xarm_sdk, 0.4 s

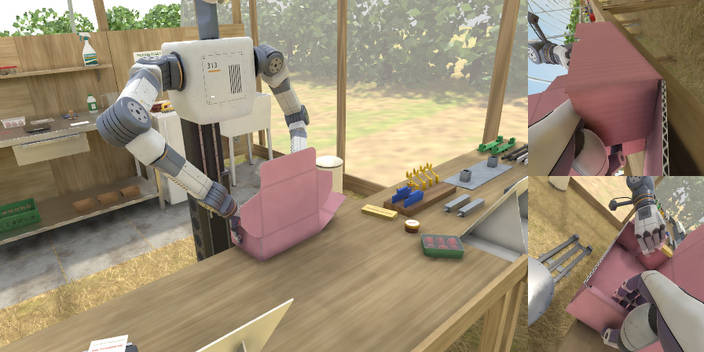R 337 -103 43, 0 5 -100, -7 100 5, 33, tips 15 23 125, 21 71 126, 4 70 125, -12 70 122, -28 73 110. L 376 130 49, 86 -2 -51, -3 100 -8, 0, tips 17 -37 107, 19 -51 108, 7 -45 63, -10 -43 56, -22 -42 51. Base. Camera 1260 -652 669, -77 53 -36, 59 81 -7
right.set_servo_cartesian([337.2, -102.7, 42.9, 177.3, 0.0, -176.1])
right.set_gripper_position(289)
right.move_thumb(14.7, 22.9, 124.8)
right.move_index(21.1, 70.8, 125.8)
right.move_middle(4.1, 70.2, 125.3)
right.move_ring(-12.2, 70.2, 121.8)
right.move_little(-27.7, 73.0, 109.6)
left.set_servo_cartesian([376.1, 130.0, 48.9, -170.8, 58.9, -170.5])
left.set_gripper_position(0)
left.move_thumb(17.1, -37.1, 106.7)
left.move_index(19.3, -50.6, 108.3)
left.move_middle(6.6, -45.3, 62.8)
left.move_ring(-10.0, -43.0, 55.9)
left.move_little(-21.8, -41.6, 51.2)
base.move(0.0, 0.0, 0.0)

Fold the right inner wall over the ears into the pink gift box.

right.set_servo_cartesian([336.5, -102.1, 23.2, 179.8, 0.3, -176.0])
right.set_gripper_position(268)
right.move_thumb(14.8, 24.0, 123.8)
right.move_index(21.1, 69.8, 124.8)
right.move_middle(4.1, 68.9, 125.1)
right.move_little(-27.7, 72.8, 109.5)
left.set_servo_cartesian([375.3, 130.0, 45.8, -171.0, 59.4, -170.7])
left.move_thumb(20.6, -56.7, 93.7)
left.move_index(23.2, -33.4, 95.0)
left.move_middle(6.6, -45.3, 63.0)
left.move_ring(-10.1, -43.3, 55.7)
left.move_little(-21.5, -41.6, 51.2)
base.move(-0.1, 0.0, 0.0)
